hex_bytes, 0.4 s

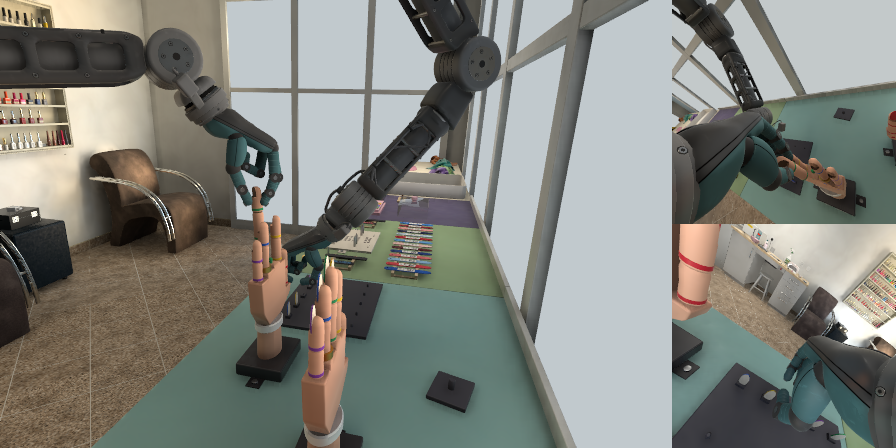R -76 368 784, -7 100 2, -96 -7 26, 6, tips 17 32 106, 18 62 108, 6 43 74, -10 41 66. L -124 136 609, 1 100 -3, -87 0 -49, 8, tips 14 -36 124, 24 -59 125, 6 -59 125, -10 -43 56. Camera 425, 1 28 96, 100 -2 0

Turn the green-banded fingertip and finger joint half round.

800800800800800800F108008008008008008008008008008008008007FE7FC8027C4800EE7FFF800800800800800800800800800800800800
